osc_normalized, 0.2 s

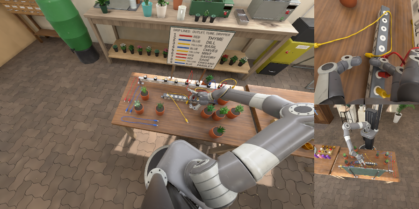R 552 227 46, -23 62 -75, 83 53 18, 18, tips 0 -25 158, 30 121 161, 0 17 157, -30 123 158. Base. Head 35 61. Camera -7 191 858, 40 28 -87, 57 -82 0

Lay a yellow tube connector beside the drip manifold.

[0.000, 0.007, 0.002, -0.003, -0.004, 0.230, 0.63, 0.000, 0.000, 0.000, 0.000, 0.015, -0.010, 0.000, 0.017, 0.009, 0.000, 0.000, 0.000, 0.000, 0.000, 0.000, 0.000, 0.000]
